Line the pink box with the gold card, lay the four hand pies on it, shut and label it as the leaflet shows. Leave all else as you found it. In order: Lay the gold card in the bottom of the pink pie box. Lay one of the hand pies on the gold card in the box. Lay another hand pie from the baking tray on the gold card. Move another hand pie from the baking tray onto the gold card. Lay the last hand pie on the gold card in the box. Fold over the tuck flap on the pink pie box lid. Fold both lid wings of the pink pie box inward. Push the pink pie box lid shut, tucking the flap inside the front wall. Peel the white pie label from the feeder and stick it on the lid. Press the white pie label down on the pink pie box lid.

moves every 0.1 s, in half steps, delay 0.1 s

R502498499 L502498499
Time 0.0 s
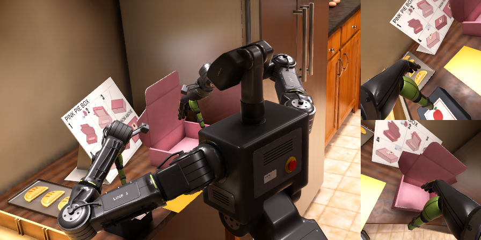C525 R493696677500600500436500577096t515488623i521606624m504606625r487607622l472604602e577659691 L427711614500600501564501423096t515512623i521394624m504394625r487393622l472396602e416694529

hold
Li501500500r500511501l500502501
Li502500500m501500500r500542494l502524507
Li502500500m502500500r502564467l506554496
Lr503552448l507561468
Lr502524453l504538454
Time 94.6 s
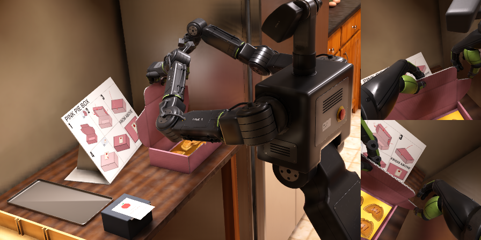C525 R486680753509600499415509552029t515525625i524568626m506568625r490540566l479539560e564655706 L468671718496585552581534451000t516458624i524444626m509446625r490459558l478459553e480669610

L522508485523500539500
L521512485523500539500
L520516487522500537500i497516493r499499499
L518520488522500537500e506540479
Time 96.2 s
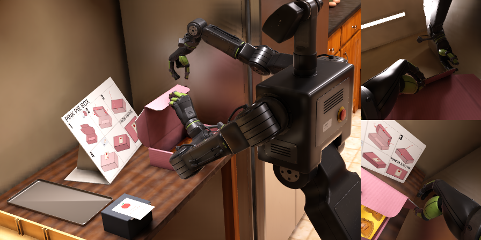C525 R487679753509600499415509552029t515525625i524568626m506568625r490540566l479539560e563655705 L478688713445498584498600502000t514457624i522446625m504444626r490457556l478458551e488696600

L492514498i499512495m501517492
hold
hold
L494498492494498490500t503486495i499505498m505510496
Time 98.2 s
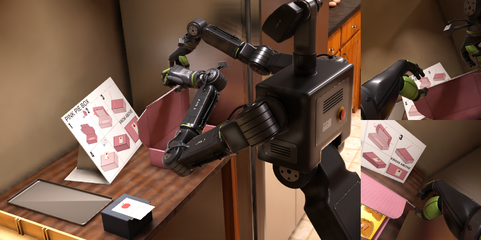C525 R486679753509600499415509552029t515525625i524568626m506568625r490540566l479539560e563655705 L477663687460572556570564468030t515476624i524431625m506430625r490460565l479461559e482691598

L386510462482502448500e454462463
L392532472484510448500e468478465
L407548484486516451500
L427558495485518453500
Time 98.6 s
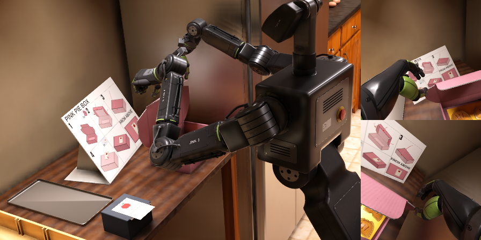C525 R486679753509600499415509552029t515525625i524568626m506568625r490540566l479539560e564655705 L454666679492589545587528460030t515476624i524431625m506430625r490460566l479461559e474683592

L446560502486518457500
L467550506490516468500
L484534504493512480500
L496516501
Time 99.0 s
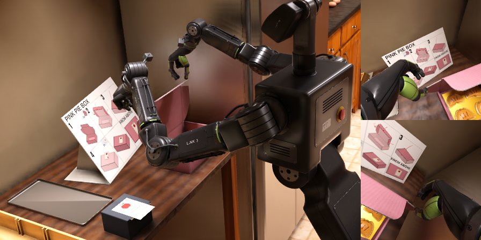C525 R486680753509600499415509552029t515525625i524568626m506568625r490540566l479539560e564655706 L443678679525591534585496447030t515476624i524431625m506430625r490460566l479461559e472681591

hold
hold
hold
L501498498500500500500
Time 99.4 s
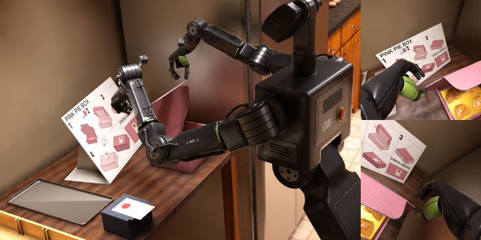C525 R486679753509600499415509552029t515525625i524568626m506568625r490540566l479539560e564655706 L442680679529590532583492445030t515476624i524431625m506430625r490460566l479461559e472680591

hold
R504506499 L504506501t500497500i499501500m500502500
R508524500 L509520506t501493499i499504500m500504499r500500499l500499499
R512540503501500502500 L512534511501498502500t500498500i500502500m500502500r500500501l500499500
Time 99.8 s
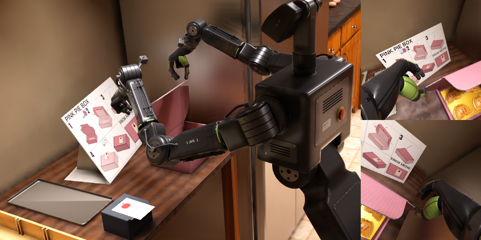C525 R486680753509600499415509552029t515525625i524568626m506568625r490540566l479539560e564656706 L442681680530590532583492445030t515475624i524431625m506431625r490460566l479461559e472681591

R513550505501500504500 L513544514501498504500t500501500i501500500m500499500
R513550505 L515544512i500498500r500500501l501500501
R512544503501500502500 L514536510501500502500i500499500m500499500
R508528500 L509524506503500503500
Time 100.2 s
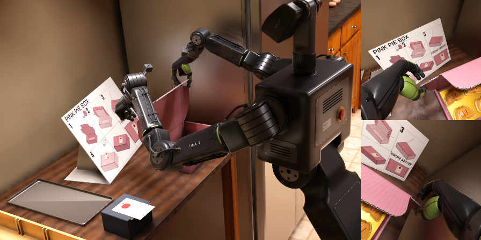C525 R488690754508600499415507552029t515525625i524568626m506568625r490540566l479539560e568664707 L444690683528590532584494446027t515474624i524432625m506432625r490460566l478460560e475686591

R505512497
L502500499
hold
hold
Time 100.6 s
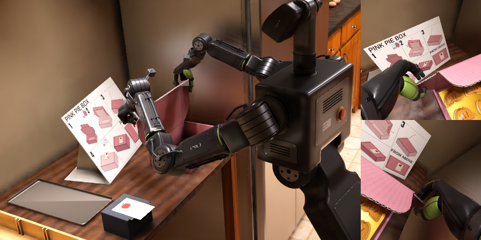C525 R489694755507600500415506552029t515525625i524568626m506568625r490540566l479539560e570667707 L445693684526590534584496446027t515474624i524432625m506432625r490460566l479461560e476688591

hold
hold
R502496499 L502498499
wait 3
Rt500506500i500494500m500495500 Lt500496500i500505500m500505500
L501498498
Rt500506500i500494500m500495500 Lt500496500i500505500m500505500
Rt500505500i500494500m500495500 Lt500496500i500505500m500505500
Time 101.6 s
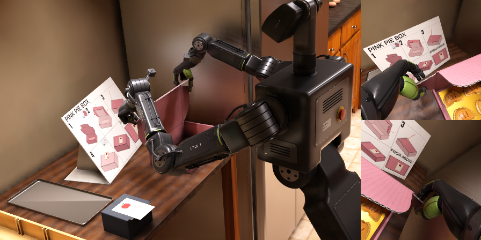C525 R489694755507600500415506552021t515529625i524564626m506565625r490540566l479539560e570667707 L445693684527590534584496446021t515472624i524435625m506435625r490460566l479461560e476688591

Rt500505500i500494500m500495500 Li500505500m500505500
Rt500505500i500494500m500495500 Lt500497500i500505500m500505500
Rt500505500i500494500m500495500 Lt500497500i500506500m500505500
Rt500505500i500494500m500495500 Lt500496500i500506500m500505500
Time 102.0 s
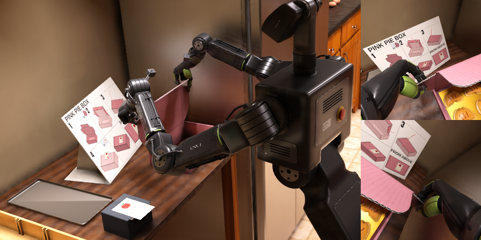C525 R489694755507600500415506552010t515534625i524558626m506560625r490540566l479539560e570667707 L445693684527590534584496446013t515468624i524440626m506440625r490460566l479461560e476688591

Rt500505500i500495500m500495500 Li500506500m500505500
Ri499497499m500494500 Lt500496500i500505500m500505500
Rt500507498i498495498m500498499 Lt500499500i500501500m500501500
Rt501513495i498492497m499496497r500501498l500500498 Lt500495498i499502498m500501498r500500499l500500499
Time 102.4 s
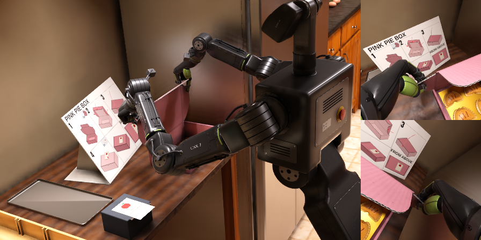C525 R489694755507600500415506552000t515538625i524553627m507554626r490540566l479539560e570667707 L445693684527590534584496446002t515464624i524448626m506447626r490460566l479461560e476688591

Rt502519492i498490496m499494496r500500497l501500497 Lt501489496i498505497m500504497r500500497l500500497
Rt502517493m499494496 Lt501484494i498508496m499507496
Rt501518493i497488495m500492496r500500497l501501497 Lt501486495i498507497r500500497l501500497
Rr500500497 Lt501486495i498507497r500500497l501500498
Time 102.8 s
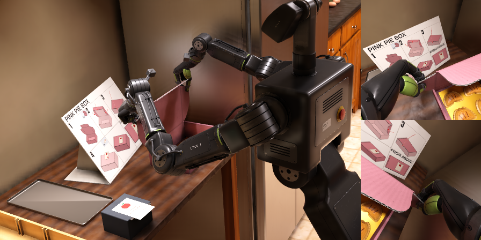C525 R489694755507600500415506552000t516540624i525553626m506553625r490540563l479539557e570667707 L445693684527590534584495446000t515462623i523449625m506448624r490460564l479461557e476688591

Ri496489496m499493497l500500498 Lm500506497r500500497l501500498
Rr500501497l500500498 Lr500500497l500500498
Lr500500497l500500498
Rt502518493r500501497l500501498
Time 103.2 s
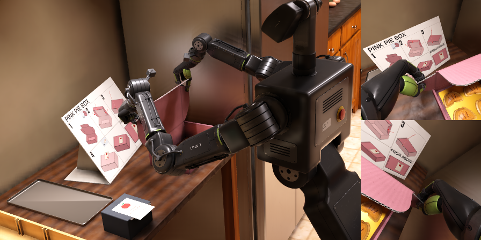C525 R489694755507600500415506552000t515540624i524552626m506553625r490540560l479539554e570667707 L445693684527590534584496446000t515462623i523449625m506448624r490460561l479460555e476688591

Lr500499497l500499498
hold
R505498497498506501500r500501499l500501499 L503498497501494498500
R507498496493516504500 L508498494501484496500r500499499l500499499
R512498495488526505500 L512498493503476495500
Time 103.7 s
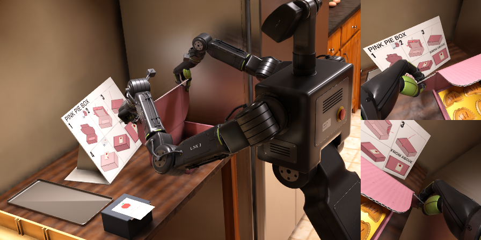C525 R489694755506600499415506553000t515540624i523552626m505553625r490541557l478541552e570667707 L445693684526590534585495447000t515462623i523449625m506448624r490459557l479459552e476688591

R512498493486530505500r499501499l500501499 L515498491503472495500e507512498
R513498491484532506500 L517498492504470493500r499499499l500499499e500504494
R513498489484534506500 L516498494504468493500e499502496
R513498489484534506500 L517498496504468493500e505506503
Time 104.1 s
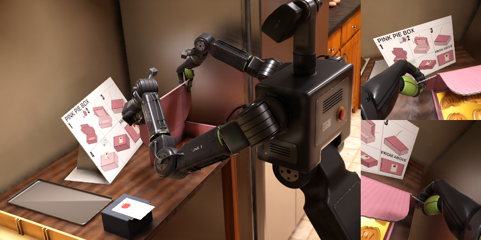C525 R491694754501599489428508569000t514539624i523552626m505553625r490542556l478542551e572669708 L448693683523588541593493465000t514462623i523449624m506447624r490458557l478458551e477691590

R511498488483532508500 L519500497506470493500t503486495i499505498m499508496r500499499e509508506
R510498486483532510500 L521498497506470493500e505502505
R509498482484532512500 L523498500506470493500e504498507
R507500479484532514500e506530491 L522500502508470494500e506500510
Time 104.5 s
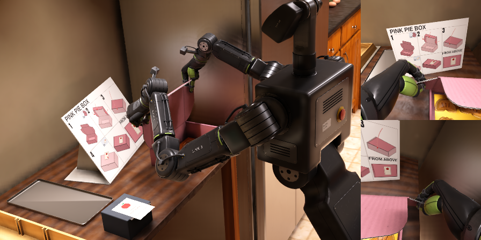C525 R494694752490597479446513583000t512540624i523550626m505555625r489542556l478542551e574673708 L450693682516585550599489487000t513462623i523450624m506446625r490457556l478458551e478692590

R506500479484532514500t507518494i499492497m500490496r500501500 L524500504508470494500t505487495i500504499m500510495e505498512
R502500476486530515500 L525500507508470494500e503494513
R501500473485530517500 L526500511510470494500e500490515
R499502471485530519500t508517494i497490496m499489495 L526500513512472495500t507488496i498505498m498511495e502490517
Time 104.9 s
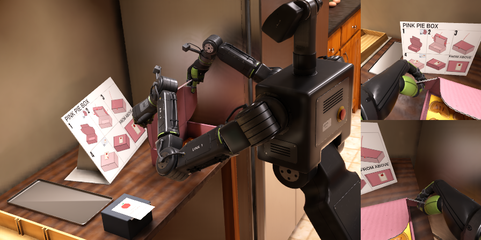C525 R495694750476594474464517592000t511541624i524551626m506556626r490543556l478542551e577679707 L453694682508583556599486507000t512461623i523450625m507446625r490457555l478458551e478692591

R497502470487528519500 L525500515512472495500e503488519
R495504470489528520500i496487495m500492496 L525502515512472495500i497508497m499509496e504486524
R495504470490528522500 L523502516511470497500m500507497e506486524
R493504469492526525500m500494498 L522502518511472497500e511490530
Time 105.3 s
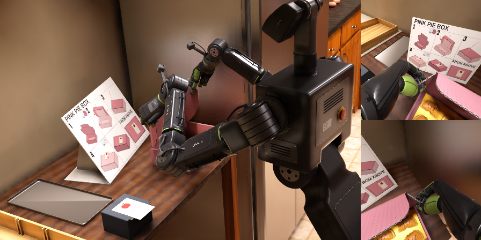C525 R496694746458587474483521596000t514540625i525553627m505552624r490543556l478542551e581686705 L457693684497578563594481527000t514462623i524447626m505449624r490457555l478458551e478689593

R488504468493524525500 L521502522511472497500e520496534
R486504467493524525500 L519504523511472497500t502485494i498510496m500506497
R482504464494526523500t499518493 L518504525511474499500t500484494i499509496
R478502465495526517500 L518504525509476498500
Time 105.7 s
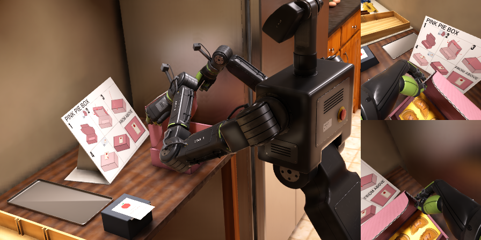C525 R495695742437576483503524597000t520539625i526555627m506554625r490543556l478542551e583695700 L459693687481572567584476549001t518463624i523446626m506448624r490457555l478458551e482688600

R476500467497524510500 L519502523505478497500
R477498469498516506500t497518493 L517500521502484499500t498485494
R484496475499504504500
R487496480497496503500
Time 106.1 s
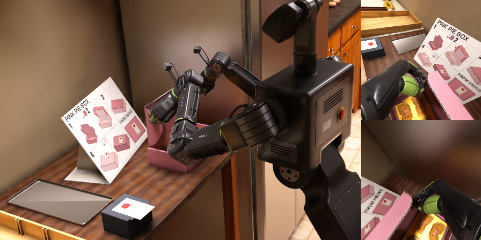C525 R493695740429571497521525594002t520539625i527557627m506555626r490543556l478542551e580699695 L460694690468570564573475564003t518463624i525444626m507446625r490457555l478458551e487687607

R487496480t495518493i494482493 Lt497487495m499509496
hold
R496502474502492509500 L520504503505510503500
R513514466510494519500 L537512493511512515500
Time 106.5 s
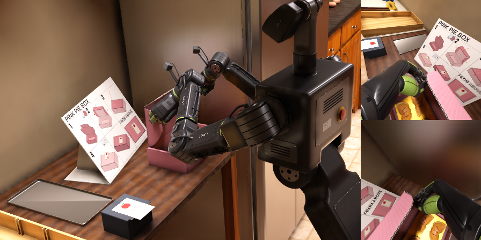C525 R493695740429571498523526594002t519539625i526557627m505555626r490543556l478542551e580699695 L460694690467570563572475565003t518463624i525444626m507446625r490457555l478458551e488687608

R528524458515494529500 L552524484516512525500
R535534453518492534500 L558534482517514531500e503548457
R534542457520488534500t495517493 L556542483516514533500
R531546460522488535500 L552546484516514533500t496487495e518552455
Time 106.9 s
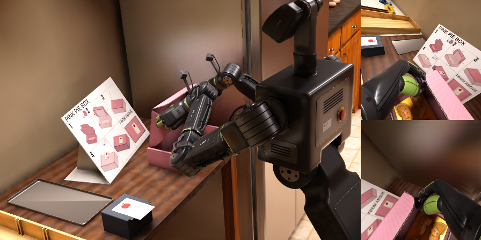C525 R499699735419558506520518596001t518539625i526556627m506555626r490543556l478542551e593710689 L467698686457557570577483561003t518463624i526442627m507446625r490457555l478458551e488695600

R530552462523488533500 L549552488514514533500e535562453
R527556466523486531500 L544556489512514534500e544564451
R522558471526486527500 L540558490509516535500t499485495i496515495m499508496e542558451
R519560474528486526500 L535560493507518537500e533546453
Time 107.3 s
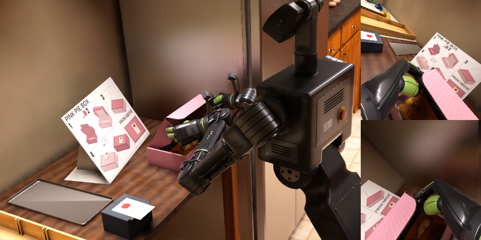C525 R507708730408537510512504599001t516539625i526556627m506555626r490543556l478542551e613720675 L475707681448537577582498557003t518462624i526441627m506447625r490457555l478458551e494707591

R514560477529486522500 L528558495503516536500e529536458
R509556480528488518500 L522552495500516533500e523526469
R505544483520490511500 L517540498500514523500
R498526485509492504500t499518493i494482493m500493496 L513520505499510510500m500505497
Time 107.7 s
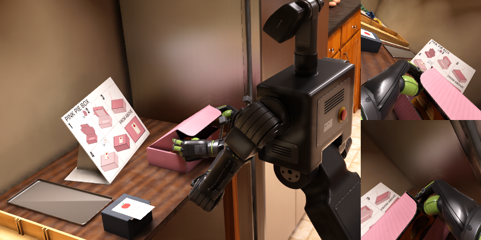C525 R512718728402518510507485599002t515538625i526556627m506554626r490543556l478542551e619726658 L480718678445519581584517552003t518462624i526439628m506448625r490457555l478458551e500715582

R495510486
hold
Ri493481492 L508500508
hold
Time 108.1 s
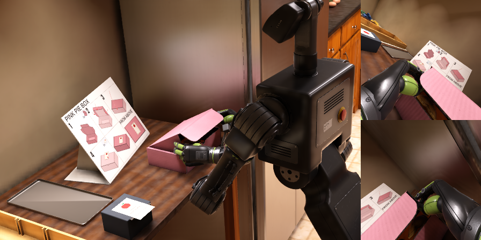C525 R513720727402515509507482598002t515538625i527556627m506554626r490543556l478542551e618727654 L480720677445516582583521551003t518462624i526439628m506448624r490457555l478458551e501716581

R494504490503492497500t499510497i496490497m500497499 L507500506496508501500t499493497i497509497m500502499
R498504493503488495500t501500500i501500500m500500501 L505498503494512500500t501500500i500499500m500500501
R502504499504486493500t500498500i501502500m500502500 L504498499494514500500t500502500i500498500m500498500
R503502503506486493500t500496499i501505500m500504499 L502498494496512501500t500504500i500496500m500496500
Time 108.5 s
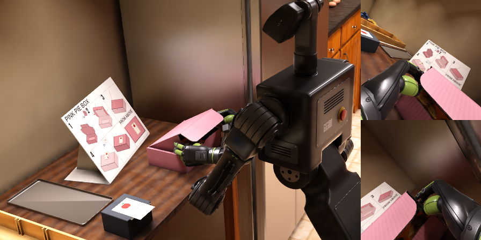C525 R513721727401516506503480598005t516537625i527559628m506555627r490543556l478542551e620726656 L481720677449517584585522548006t519463624i526437628m506447625r490457555l478458551e500716580

R507500506506488493500t499492499i499509498m500509499r500499502l500499501 L500498492496510501500t498507500i499494499m500491499r500501502l500501501
R513498505505488495500t499493499i498508498m500507500r500500504l501498505 L501496488496510499500t497506500i498498498m500490500r500502506l501503503
R522494502505486497500t499496500i497503498m500504500r500499505l500499503 L506496483496510501500t497502500i498501497m500492500r500501504l501502506
R534494494504486499500t499501500i498498499r500499503l501498506 L514496479498512501500i498505498m500497501r500503504l500501504
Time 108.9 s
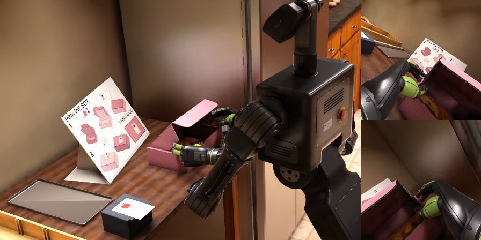C525 R515721728402520498493477597021t516529624i526567626m506563626r490542559l478540554e626723665 L481720676455520587588523541020t517469624i525432627m506438625r490459559l478460553e497716575

R545488493504492501500i499496500r500497504 L517492467499512502500i499504499m500501500r500501505l500500502
R555484496506502502500t500502500i499497500 L516486455499508502500m500502500l500500502e480494458
R550478497508514502500r500499503 L512482447498506501500t499500500
R534478496508524502500r500500502l500500501 L508478446494504500500r500500502
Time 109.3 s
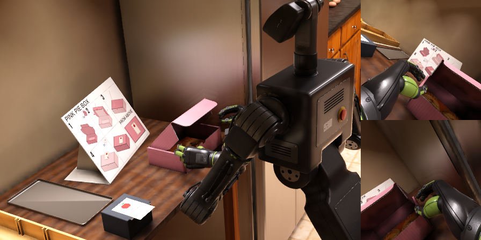C525 R525719728402520496491474596017t515531624i524563626m506563625r490540564l478539558e636719667 L485718668461520590591525534017t516469624i524437625m506437625r490460564l478460557e494715568

R519480497510528501500i500499500 L501476447492504498500l500500502
R513480497510528501500r500500502 L494474451492504498500r500500501
R511486497506520502500 L493478465494504500500
R505494497502510501500 L496488483
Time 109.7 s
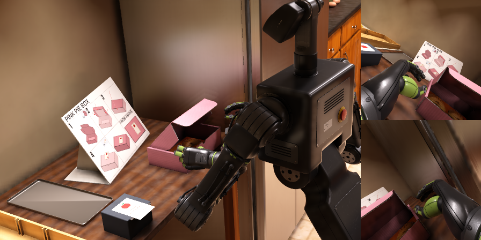C525 R529715728403518516510467594017t515531624i524562625m506563625r490540566l478539559e632724651 L485714657464526589592526530016t515469624i523437625m506437625r490460566l478460559e490713557

R502498501 Ll501501501
L502500501500500500500
hold
hold
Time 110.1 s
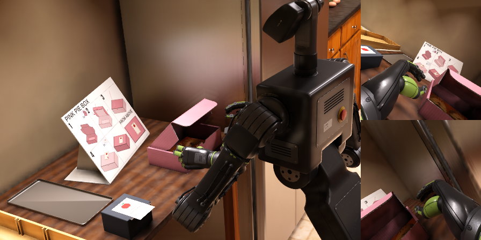C525 R530715728403518519512467594017t515531624i524562625m506563625r490540566l478539559e629725647 L485713656464527589592526529016t515469624i523437625m506437625r490460566l479461560e488712555

L500498500
R499498498 L498500499
hold
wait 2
R496480493503496497500t500488500i500512500m500512500 L486490505491502502500t500513500i500487500m500487500e484488506
